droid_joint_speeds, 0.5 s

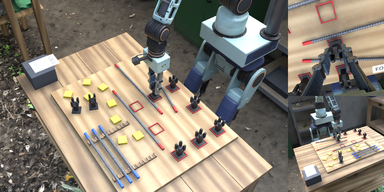R joints 7 28 13 119 -11 34 14, 449 24 930, 0 0 -100, -1 -100 0, 27. Torso joints 407. Base. Camera 1027 765 1893, -39 -55 -73, -82 57 0

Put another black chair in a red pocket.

[-0.02, 0.05, -0.02, 0.00, -0.02, -0.05, 0.01, 1.00, 0.000, 0.000, 0.000, 0.000]
